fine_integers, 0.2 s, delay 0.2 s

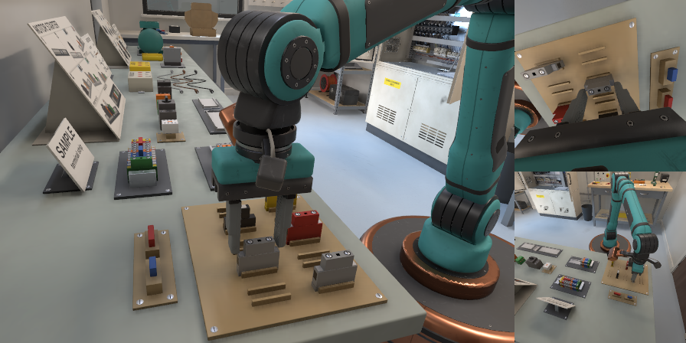R 795 161 45, 0 0 -100, 99 -17 0, 50. Camera 973 490 312, -42 -80 -42, -90 44 5
79499,16131,4479,23957,20278,-38,5009

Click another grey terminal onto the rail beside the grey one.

79530,16181,4428,23957,20278,-56,0
